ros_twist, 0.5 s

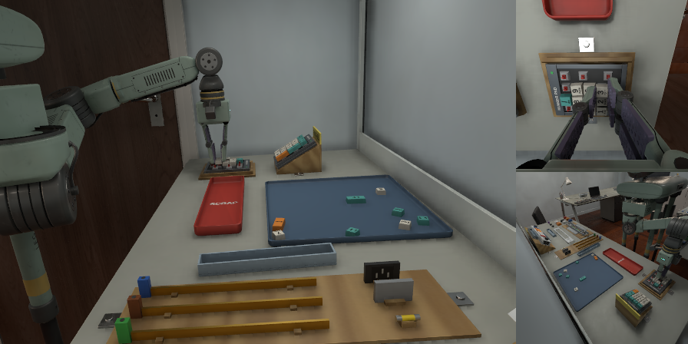R 508 392 53, 0 0 -100, -100 7 0, 16. Base. Camera 561 -579 288, 5 96 -29, 100 -7 -6

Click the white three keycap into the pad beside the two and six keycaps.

twist: {linear: {x: -0.001, y: 0.000, z: -0.004}, angular: {x: 0.00, y: 0.00, z: 0.00}}
gripper: {position: 0.031}
cmd_vel: {linear: {x: 0.000, y: 0.000}, angular: {z: 0.000}}
